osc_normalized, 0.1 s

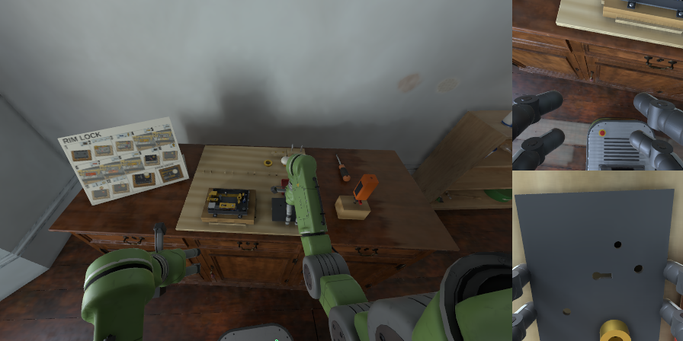R 527 -206 988, 0 0 -100, 99 -17 0, 104, tips 18 -61 147, 18 59 147, -18 60 147, -18 -60 147. L 312 170 1151, 42 0 -91, 0 -100 0, 58, tips 18 37 147, 18 -37 147, -18 -37 147, -18 37 147. Base. Camera 112 -10 1688, 68 -8 -73, -12 -99 0

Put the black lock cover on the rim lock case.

[-0.002, 0.000, 0.007, 0.000, 0.000, 0.000, -0.41, 0.000, 0.000, 0.000, 0.000, 0.000, 0.000, 0.000, 0.000, 0.000, 0.000, 0.000, 0.000, 0.000, 0.000, 0.000, 0.000, 0.000, 0.000, 0.08, 0.000, 0.000, 0.000, 0.000, 0.000, 0.000, 0.000, 0.000, 0.000, 0.000, 0.000, 0.000, 0.000, 0.000, 0.000]
